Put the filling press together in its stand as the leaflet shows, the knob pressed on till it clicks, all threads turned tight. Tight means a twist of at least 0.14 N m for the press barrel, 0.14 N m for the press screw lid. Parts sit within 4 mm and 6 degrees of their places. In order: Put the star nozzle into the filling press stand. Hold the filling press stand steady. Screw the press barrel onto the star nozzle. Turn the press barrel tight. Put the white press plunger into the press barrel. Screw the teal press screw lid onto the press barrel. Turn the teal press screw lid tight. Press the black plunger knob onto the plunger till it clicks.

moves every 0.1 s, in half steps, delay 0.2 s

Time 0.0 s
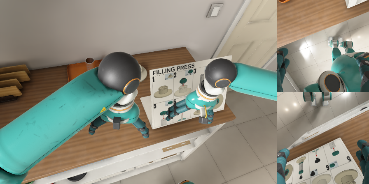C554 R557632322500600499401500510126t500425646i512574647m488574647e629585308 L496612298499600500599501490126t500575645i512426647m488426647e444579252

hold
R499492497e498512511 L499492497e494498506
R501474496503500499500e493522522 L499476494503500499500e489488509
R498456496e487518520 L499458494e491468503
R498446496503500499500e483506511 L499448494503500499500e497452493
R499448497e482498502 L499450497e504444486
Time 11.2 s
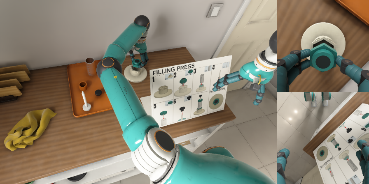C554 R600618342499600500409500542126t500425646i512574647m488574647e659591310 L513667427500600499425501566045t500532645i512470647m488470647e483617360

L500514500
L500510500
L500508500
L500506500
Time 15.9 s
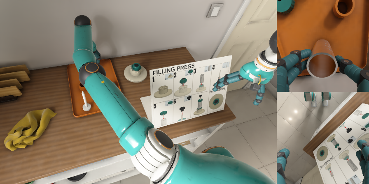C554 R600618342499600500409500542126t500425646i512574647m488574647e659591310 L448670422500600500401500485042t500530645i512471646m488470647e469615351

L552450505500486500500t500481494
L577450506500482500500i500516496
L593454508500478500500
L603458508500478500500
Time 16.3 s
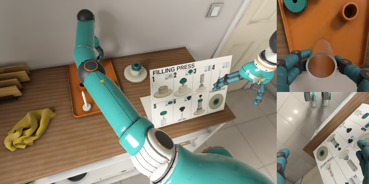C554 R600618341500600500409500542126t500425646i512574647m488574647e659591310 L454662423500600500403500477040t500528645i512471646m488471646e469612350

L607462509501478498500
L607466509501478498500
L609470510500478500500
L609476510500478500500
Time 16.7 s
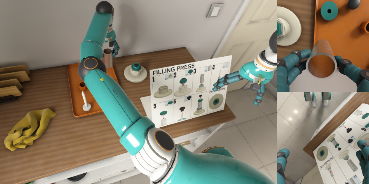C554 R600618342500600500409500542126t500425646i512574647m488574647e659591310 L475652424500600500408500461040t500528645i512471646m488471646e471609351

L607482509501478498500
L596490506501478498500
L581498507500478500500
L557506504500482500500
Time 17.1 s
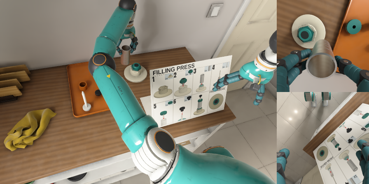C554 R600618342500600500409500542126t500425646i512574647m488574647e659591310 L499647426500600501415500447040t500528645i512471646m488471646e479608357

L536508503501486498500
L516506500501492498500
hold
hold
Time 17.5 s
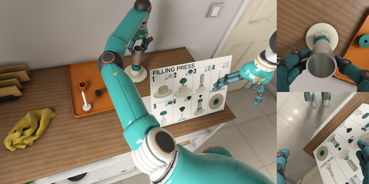C554 R600618342499600500409500542126t500425646i512574647m488574647e659591310 L512648427500600501424501436040t500528645i512471646m488471646e485610360

hold
L498508501
L496516501
L496518501498500499500
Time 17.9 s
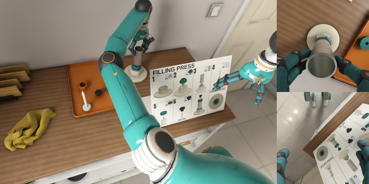C554 R600618342499600500409500542126t500425646i512574647m488574647e659591310 L513648427501600501424501435040t500528645i512471646m488471646e485610360

L498514499
L500512500
L500510500
L500508500
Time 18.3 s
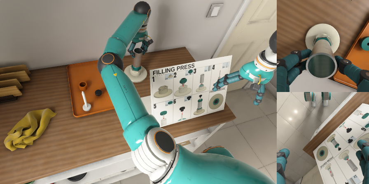C554 R600618342499600500409500542126t500425646i512574647m488574647e659591310 L512652427501600500424501435040t500528645i512471646m488471646e484611360

L500506500
L500504500
L500504500
hold
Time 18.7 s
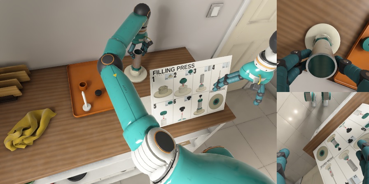C554 R600618342499600500409500542126t500425646i512574647m488574647e659591310 L512654427501600500424501435040t500528645i512471646m488471646e484612360

hold
L500502500500504500500
L500502500500528500500
L498502499500556500500
L498502501500576500500
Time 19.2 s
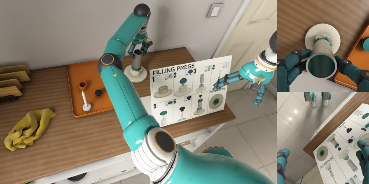C554 R600618341499600500409500542126t500425646i512574647m488574647e659591310 L512654427501600500424501436040t500528645i512471646m488471646e484612360

L499502502500584500500
L499502502498588499500
L499502502498588499500
L500502500500588500500
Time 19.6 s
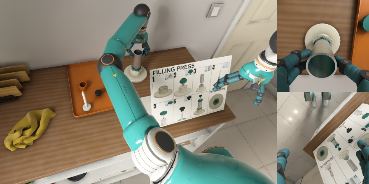C554 R600618341499600500409500542126t500425646i512574647m488574647e659591310 L512654427501600500402501481040t500528645i512471646m488471646e484612360

L500502500500588500500
L499502502500588500500
L501502502500588500500
L499502502498588499500
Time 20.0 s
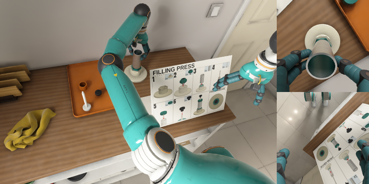C554 R600618341499600500409500542126t500425646i512574647m488574647e659591310 L512654427501600499411501545040t500528645i512471646m488471646e484612360

L500500500498590499500
L500502500501588498500
L500502500501588498500
L500502500500588500500
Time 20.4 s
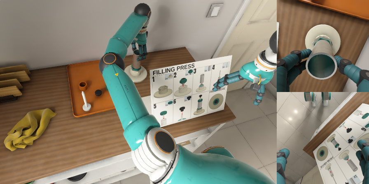C554 R600618341499600500409500542126t500425646i512574647m488574647e659591310 L512654427500600498449501586040t500528645i512471646m488471646e485612361

L500502500500588500500
L500502500498588499500
L500502500498588499500
L500502500500588500500
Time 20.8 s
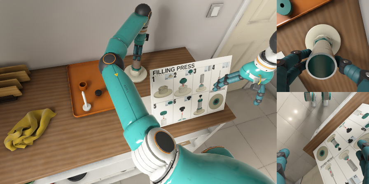C554 R600618341499600500409500542126t500425646i512574647m488574647e659591310 L512654427499600500521501598040t500528645i512471646m488471646e485612360

L500502500500588500500
L500502500498588499500
L500502500498588499500
L498502499500590500500
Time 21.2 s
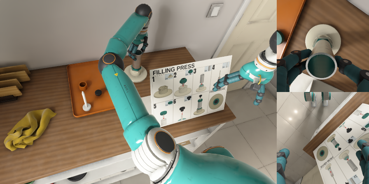C554 R600618341499600500409500542126t500425646i512574647m488574647e659591310 L513654427499600500576501565040t500528645i512471646m488471646e485612360

L498502499500588500500
L498502499500588500500
L498502499500588500500
L498502499500588500500
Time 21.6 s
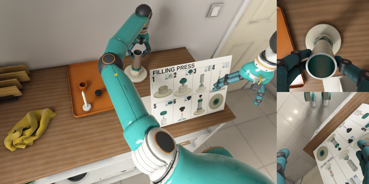C554 R600618341499600500409500542126t500425646i512574647m488574647e659591310 L513654427499600501600501504040t500528645i512471646m488471646e484612360

L498500501500588500500
L498500501500588500500
L498502501500588500500
L500502500500588500500
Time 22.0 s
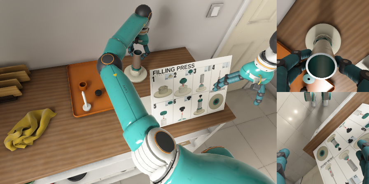C554 R600618341499600500409500542126t500425646i512574647m488574647e659591310 L513654427500600501582501442040t500528645i512471646m488471646e483611360

L500502500500588500500
L498502501500588500500
L498502501500580500500
L499502502500572500500
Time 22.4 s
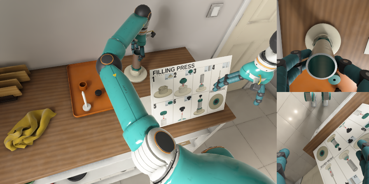C554 R600618341499600500409500542126t500425646i512574647m488574647e659591310 L513654427500600501537501407040t500528645i512471646m488471646e483611359

L499502502500548500500
L500502500500520500500
hold
hold
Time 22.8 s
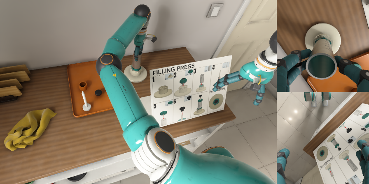C554 R600618341499600500409500542126t500425646i512574647m488574647e659591310 L512654427501600501480501402040t500528645i512471646m488471646e483611359

L499500502500502500500t500485496i500513497m500514496
L499502502500504500500t500494499i500506499m500506499
Lt500501500i500499500m500499500
Lt500502500i500498500m500498500
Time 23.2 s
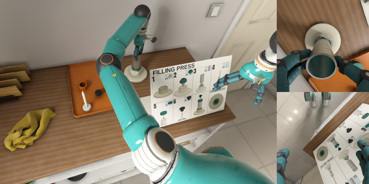C554 R600618341499600500409500542126t500425646i512574647m488574647e659591310 L512654427501600501477501403040t500528645i512471646m488471646e483611359

Lt500502500i500496500m500496500
L500502500500496500500t500503500i500496500m500496500
L500500500500472500500t500508500i500493500m500493500
L500498500500442500500t500509500
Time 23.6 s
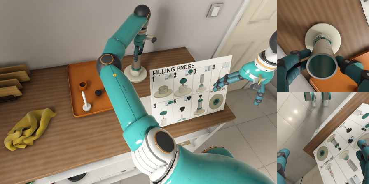C554 R600618341499600500409500542126t500425646i512574647m488574647e659591310 L512655427501600501476501403045t500531645i512469646m488469646e483612359

L500500500500418500500t500506500
L502500501499402502500t500502500
L500500500499396502500
L500500500502394501500
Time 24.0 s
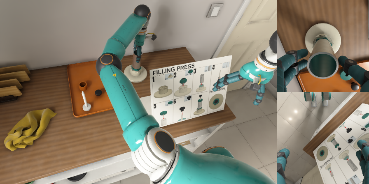C554 R600618341499600500409500542126t500425646i512574647m488574647e659591310 L512655427501600501515501401059t500539645i512463646m488463646e483612359

L500500500502394501500
L500500500500394500500
L499500502500394500500
L499500502499394502500
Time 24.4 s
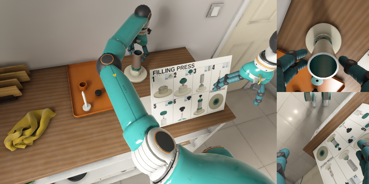C554 R600618342499600500409500542126t500425646i512574647m488574647e659591310 L512655427500600501580501440060t500539645i512463646m488462646e483612360

L500500500499394502500
L500500500502392501500
L500500500502394501500
L500502500500394500500
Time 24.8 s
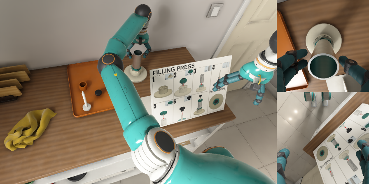C554 R600618342499600500409500542126t500425646i512574647m488574647e659591310 L512655427499600500600501505060t500539645i512463646m488462646e484612360

L500502500500394500500
L500500500500394500500
L500500500499394502500
L500500500499394502500
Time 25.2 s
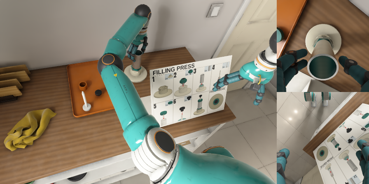C554 R600618341499600500409500542126t500425646i512574647m488574647e659591310 L512655427500600500566500575060t500539645i512463646m488462646e484612360

L500500500502394501500
L500500500502394501500
L500500500500392500500
L500500500500394500500
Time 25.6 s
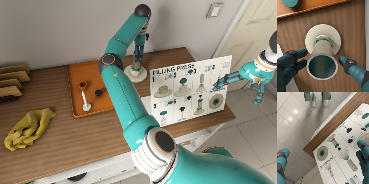C554 R600618342499600500409500542126t500425646i512574647m488574647e659591310 L512655427500600500484500599060t500539645i512463646m488462646e484612360

L500502500501394502500
L498502501501394502500
L500500500500394500500
L500500500500392500500
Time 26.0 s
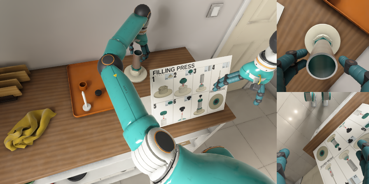C554 R600618342499600500409500542126t500425646i512574647m488574647e659591310 L512655427500600500418500558060t500539645i512463646m488462646e484613360

L500500500500394500500
L500500500502396501500
L500500500501408502500
L500500500499428502500
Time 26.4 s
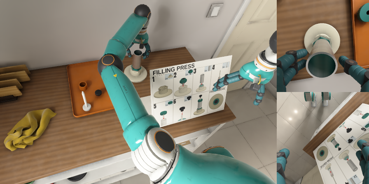C554 R600618342499600500409500542126t500425646i512574647m488574647e659591310 L512655427500600500402500483060t500539645i512463646m488462646e484613360

L500500500500460500500
hold
L500500500500498500500
hold
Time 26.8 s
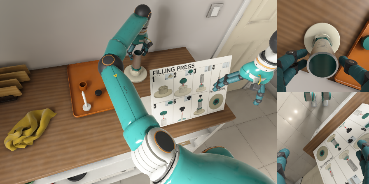C554 R600618342499600500409500542126t500425646i512574647m488574647e659591310 L512655427500600500424500435060t500539645i512463646m488462646e484613360

Lt500496500i500504500m500504500
L499500502500502500500t500488500i500512500m500512500
L500500500500504500500
L500500500t500488500i500512500m500512500
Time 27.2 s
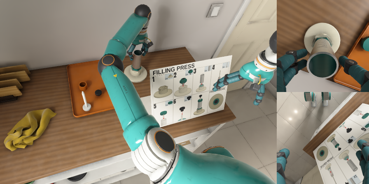C554 R600618342499600500409500542126t500425646i512574647m488574647e659591310 L512655427500600500424500435059t500539645i512463646m488463646e484613360

Lt500496499i500503499m500503499
L500502500t500485495i500512497m500510497
L500504500500506500500t500474490i500520494m500517494
L500506500500530500500t500472489i500522493m500520494
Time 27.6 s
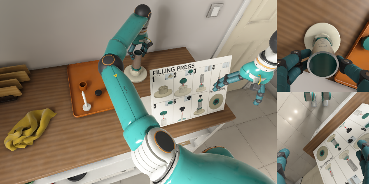C554 R600618342499600500409500542126t500425646i512574647m488574647e659591310 L512655427500600500423500436043t500531646i512470647m488472647e485613360

L500506500500556500500t500471489i500524493m500521494
L502506501498576499500
L502506501498586499500
L502506501498590499500
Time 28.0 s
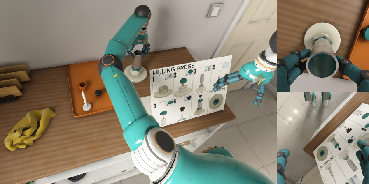C554 R600618341499600500409500542126t500425646i512574647m488574647e659591310 L512655427500600501408500460040t500528645i512471646m488473646e484613360

L502506501500590500500
L502504501500592500500
L502506501498592499500
L502506501498590499500
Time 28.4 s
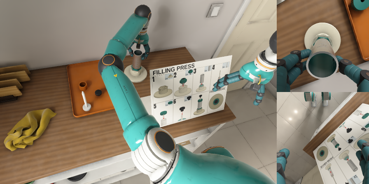C554 R600618341499600500409500542126t500425646i512574647m488574647e659591310 L513655428500600501403500524040t500529645i512471646m488473646e485613360

L501504498500590500500
L501506498500592500500
L501506498498590499500
L500506500498590499500
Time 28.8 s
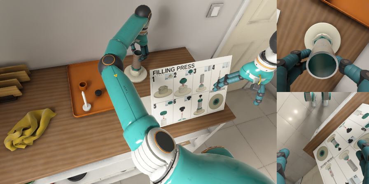C554 R600618341499600500409500542126t500425646i512574647m488574647e659591310 L513655428500600501439500579040t500528645i512471646m488473646e484613360

L500506500500590500500
L501506498500592500500
L499506498498592499500
L498506499498590499500
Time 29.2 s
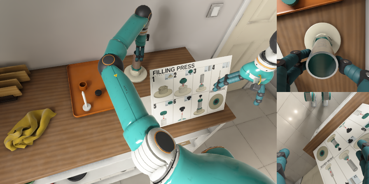C554 R600618341499600500409500542126t500425646i512574647m488574647e659591310 L513655427500600501501499600040t500528645i512471646m488473646e484613360

L498506499500590500500
L498506499500590500500
L498506499500580500500
L498506499498570499500
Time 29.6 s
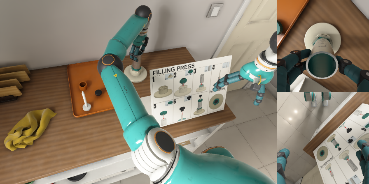C554 R600618341499600500409500542126t500425646i512574647m488574647e659591310 L513656427500600500563499578040t500528645i512471646m488473646e484613360

L498508499498556499500
L500506500500544500500
L498506501500538500500
L498506501500538500500
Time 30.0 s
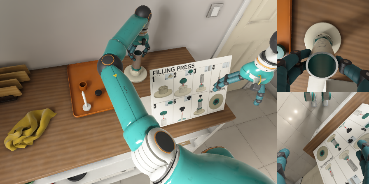C554 R600618341499600500409500542126t500425646i512574647m488574647e659591310 L513656426500600500591500540040t500528645i512471646m488473646e484613360

L499508502500538500500
L499506502500536500500
L499506502498526499500t500473490i500525492
L499502502500492500500
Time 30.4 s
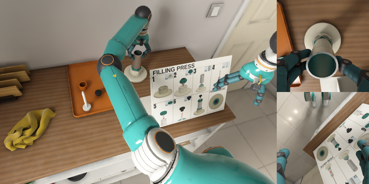C554 R600618341499600500409500542126t500425646i512574647m488574647e659591310 L513656426500600500599500514040t500528645i512471646m488473646e483613360

hold
hold
hold
hold
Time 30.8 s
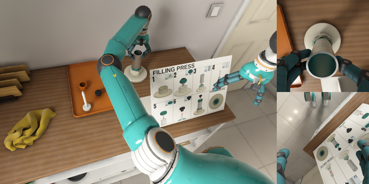C554 R600618341499600500409500542126t500425646i512574647m488574647e659591310 L513656426500600500599500515040t500528645i512471646m488473646e483613360

L500502500500502500500t500482495i500517496m500514497
L500502500500504500500t500496499i500504499m500503499
Lt500501500i500499500m500499500
L499502502t500502500i500498500m500498500
Lt500503500i500497500m500497500
